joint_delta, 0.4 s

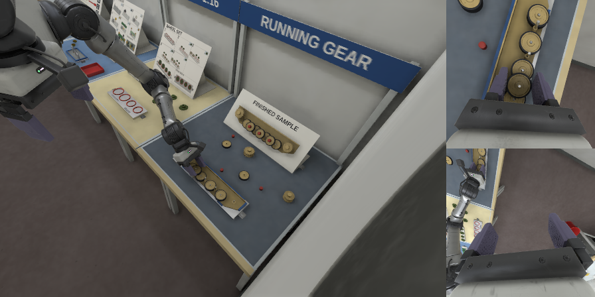R joints 109 11 -84 86 -72 97 46, 496 38 537, 2 6 -100, 51 -86 -5, 94. L joints -2 35 -19 106 8 -58 -141, 473 338 53, 64 9 -76, 14 -99 0, 46. Torso joints 459. Base. Camera 894 21 799, -44 48 -76, 70 71 5

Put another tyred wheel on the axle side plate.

L500500500500500500500511 B500500500
